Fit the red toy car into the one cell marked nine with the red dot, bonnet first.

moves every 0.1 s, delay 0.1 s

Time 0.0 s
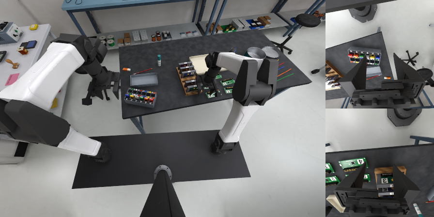C564 R570654349500600500400500495075 L435617320500600500400500494075

hold
L502500501500503499500
L504501502501509498500
L509503504502514498500
L514505507503517497500
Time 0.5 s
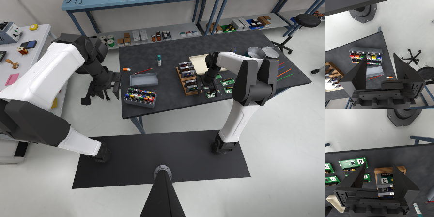C564 R570654349500600500400500495075 L436618321501600500400501501075

L519508509502519496500
L522510510502520496500
L524511511502520497500
L524511512503520497500
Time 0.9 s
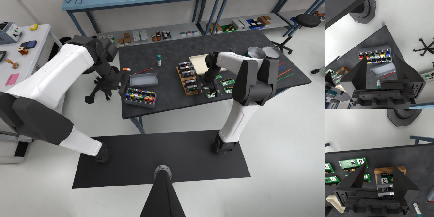C564 R570654349500600500400500495075 L444620324506600503404505528075

L525512513503520496500
L525512513503519496500
L525511513503519496500
L525511512503520496500
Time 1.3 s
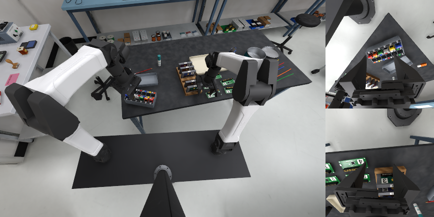C564 R570654349500600500400500495075 L453625329512599504415508553075

L525512511503520496500
L525513511502520497500
L525513511502520497500
L525513511503520496491
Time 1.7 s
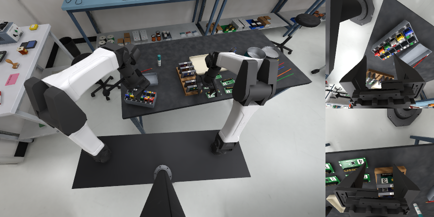C564 R570654349500600500400500495075 L463630333518598503433510574075

L524514510503520496500
L523515510503520496491
L522516509503520496500
L520517509503520496491
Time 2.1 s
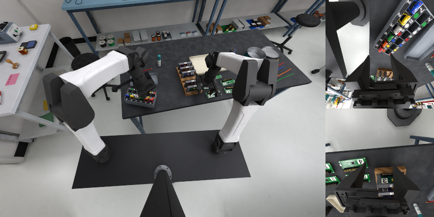C564 R570654349500600500400500495075 L472635337524597501456509590057

L518517508502519496500
L515517507502519497491
L513516506503520496500
L510514505503520496491
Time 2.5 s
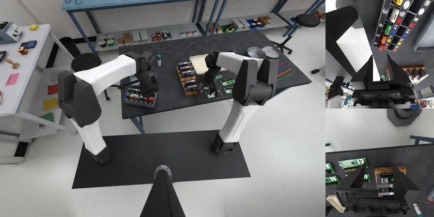C564 R570654349500600500400500495075 L478642340528596498482508598039

L507513502502520496500
L504512501502520497500
L502510500502518497500
L502507499501514498500
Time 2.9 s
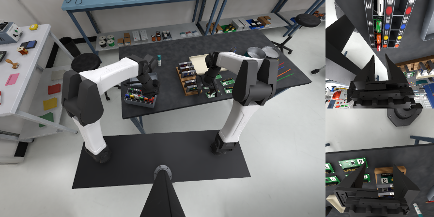C564 R570654349500600500400500495075 L480646341532595494509504599030

L502506498500509499500
L500504499500504499500
L500503499
hold
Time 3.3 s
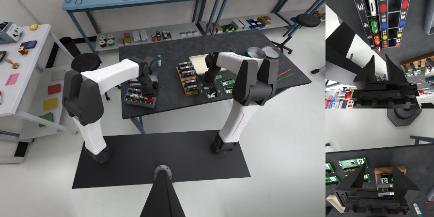C564 R570654349500600500400500495075 L481647341533594491520502598030

hold
L501508500499499500500
L502515500497499501500
L501518501496498502500
